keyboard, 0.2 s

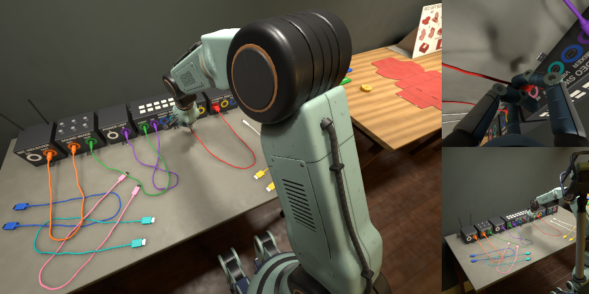R -131 515 509, -9 96 28, -38 -29 88, 14, tips 0 29 102, 7 -2 128, -8 -1 129. Base. Camera 589, 0 79 61, 100 0 0

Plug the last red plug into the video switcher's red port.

> a9 f22 w16
